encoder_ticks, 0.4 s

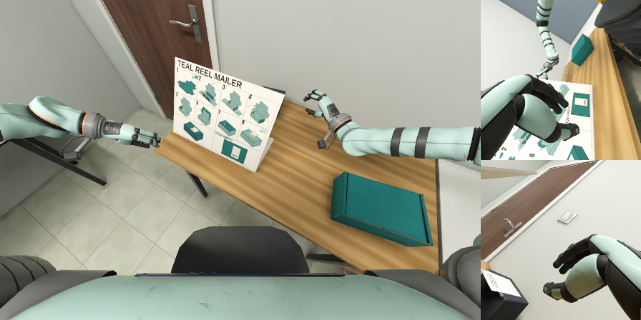R joints 71 76 -99 106 100 54 -41, 579 -240 184, 74 35 -57, 52 24 82, 24, tips 13 21 104, 18 58 105, 4 58 105. L joints 97 95 -117 111 -17 52 42, 402 265 189, 20 -38 -91, 7 93 -37, 27, tips 13 -19 105, 18 -59 105, 3 -59 105. Torso joints 251. Base. Head 0 53. Camera 125 0 581, 50 0 -87, 0 -100 0
2860,2909,921,3257,3185,2660,1585,24,13,21,104,18,58,105,4,58,105,3148,3133,711,3314,1850,2641,2521,27,13,-19,105,18,-59,105,3,-59,105,251,0,0,2048,2047,2655

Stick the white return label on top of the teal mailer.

2835,2777,934,3152,3203,2682,1547,25,13,21,104,17,58,105,4,59,105,3148,3132,711,3313,1850,2642,2521,27,13,-19,105,18,-58,105,3,-59,105,251,0,0,2048,2047,2655
